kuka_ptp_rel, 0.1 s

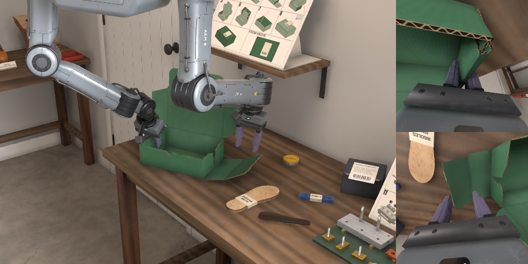R joints -13 1 11 94 -46 -79 31, 326 -247 119, 1 9 -100, -7 99 9, 50. L joints -11 11 -49 78 39 -43 22, 310 119 43, 45 13 -88, -11 99 10, 19. Torso joints 725. Base. Camera -1021 -898 850, 77 48 -42, 53 -85 0

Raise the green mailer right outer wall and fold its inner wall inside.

R: PTP_REL {A1 1.09, A2 0.66, A3 3.77, A4 -2.47, A5 -2.01, A6 2.15, A7 -1.98}
L: PTP_REL {A1 0.14, A2 -0.22, A3 0.16, A4 -0.80, A5 -0.44, A6 0.46, A7 0.38}
